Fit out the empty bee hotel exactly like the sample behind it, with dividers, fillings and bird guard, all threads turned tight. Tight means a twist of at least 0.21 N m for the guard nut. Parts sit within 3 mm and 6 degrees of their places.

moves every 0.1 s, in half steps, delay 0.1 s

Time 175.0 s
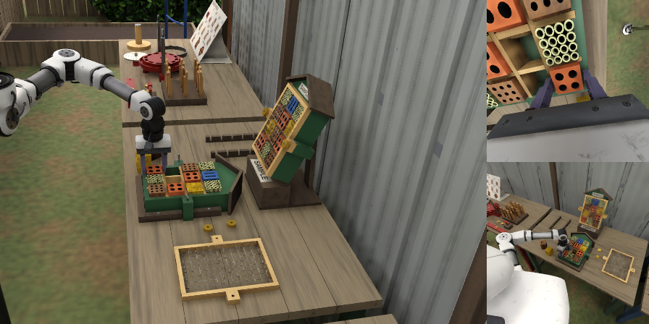C531 R433728606499600500402499478062e357654649

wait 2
R498484501
R495470506500500500505
R483466535502498499500
R470472567500496500500
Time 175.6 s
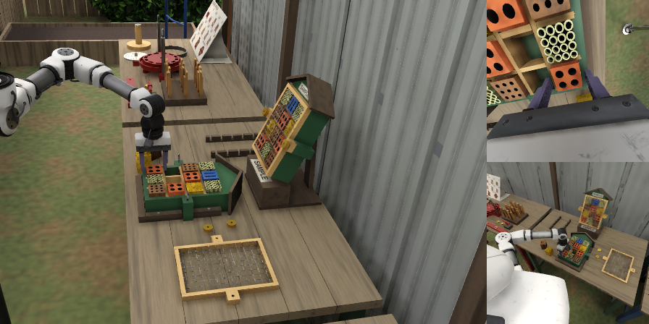C531 R433725606499600500402499478062e356652649

R459478593500494500500
R454484603500494500500
R455490600500494500500
R459492590500494500500
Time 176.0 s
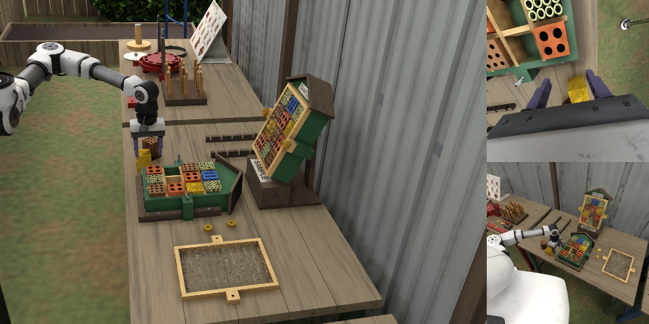C531 R425720623500600500403500475067e341649652

R470498567500494500500
R481504541
R493506520
R497502510500500500500
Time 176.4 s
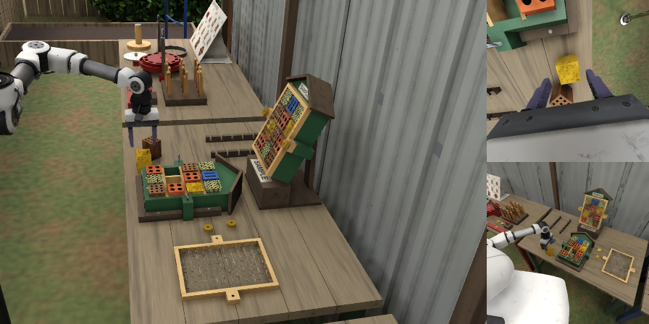C531 R419720637500600500404500471067e331650652

hold
hold
hold
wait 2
R499512498
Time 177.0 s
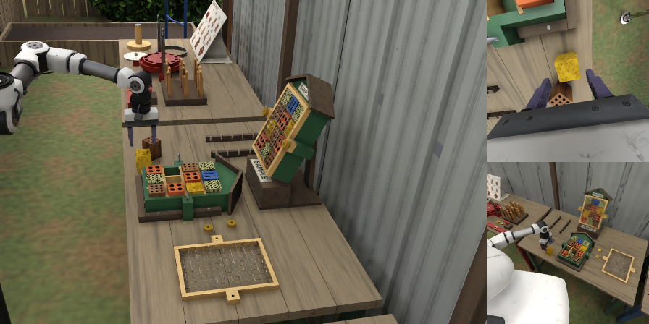C531 R419720638500600500404500471067e330650652

R499526498
R499538498
R500542500500502500500
R500536500
